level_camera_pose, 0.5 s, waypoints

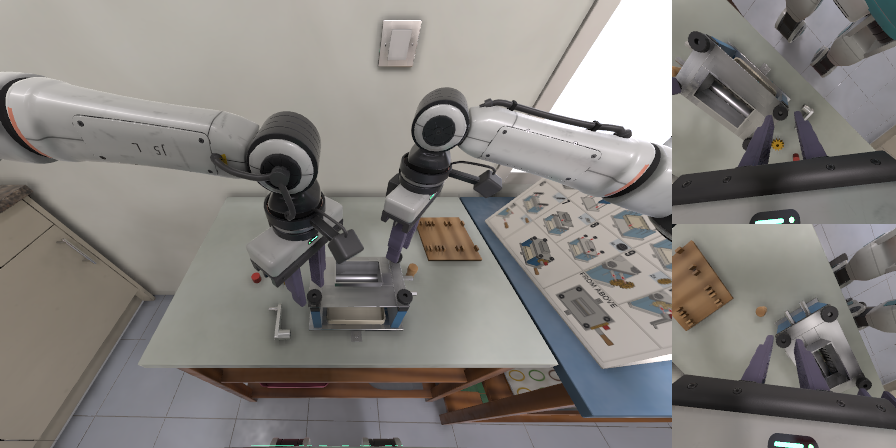R 129 369 287, 0 100 0, -64 0 -77, 36. L -49 365 195, -1 100 -1, -63 -1 -78, 36. Base. Head 0 46. Camera 526, 0 72 70, 100 0 0
R532592322500600500436500423036 L488591299499600499437499422036 B500500500 E500500

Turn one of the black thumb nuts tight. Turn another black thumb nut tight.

L490592299500600499445499417036 E499500
